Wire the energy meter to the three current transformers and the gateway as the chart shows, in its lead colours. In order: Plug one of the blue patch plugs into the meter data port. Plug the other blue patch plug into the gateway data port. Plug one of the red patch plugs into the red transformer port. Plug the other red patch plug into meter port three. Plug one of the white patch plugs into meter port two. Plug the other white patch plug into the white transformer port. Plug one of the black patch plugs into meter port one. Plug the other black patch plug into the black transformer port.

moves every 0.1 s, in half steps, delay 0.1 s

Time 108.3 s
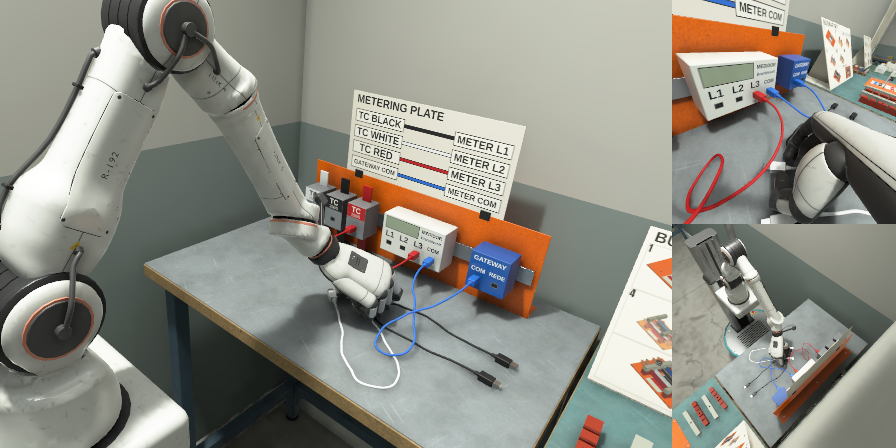C525 R530651473511591541597499476010t525544654i525590657m508562606r486557594l469556585e450514401

R498498499501500498500t500503500i501495500
Rt500502500i500495500
Rt500502500i500495500
Rt500498500i500499499
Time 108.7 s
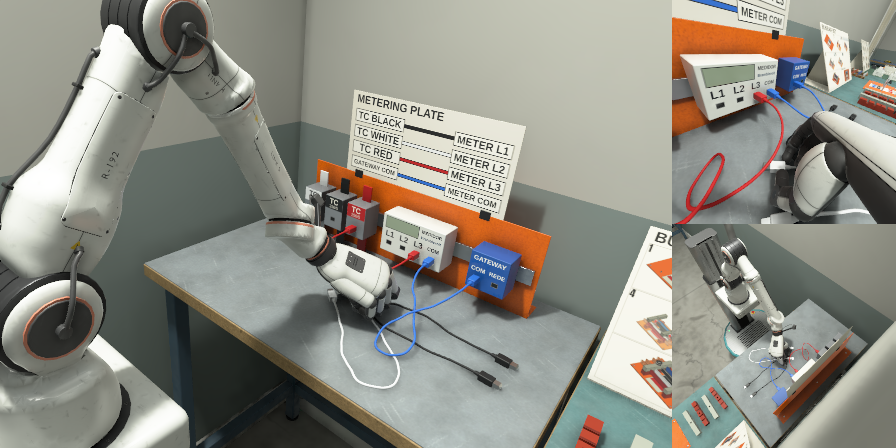C525 R530651474513590541597497476003t525548655i526584657m508562606r486557594l469556585e450514402

Rt500501499i500497498m500500498r500500499l501500499
Rt501505497i501494496m501499495r500500496l501501496
Rt501509496i501492496
Rt501509496i501492496m500500495r500500496l501501496
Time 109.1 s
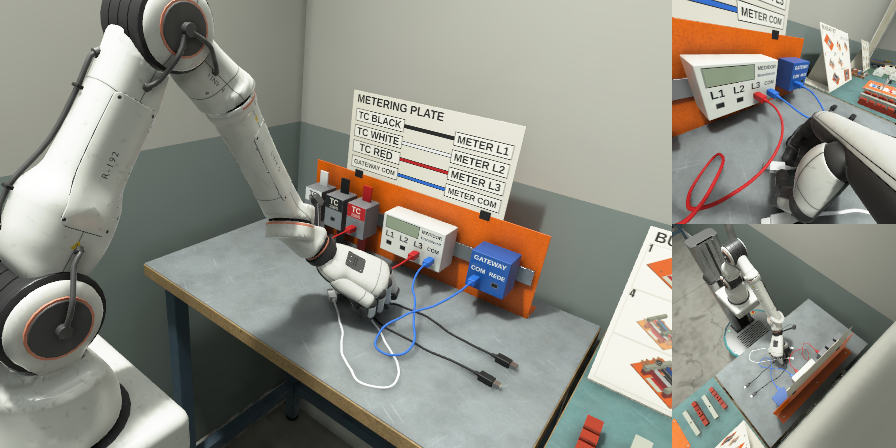C525 R530651474513590541597497476003t525548654i526582656m509562603r486557593l470556584e450514402

Rt500510497i501492497m500500495r500500496l501501496
Rr500500496
Rt500509496m500500496r500501496l500501497
Ri502491496m500500496r500501496l500501497
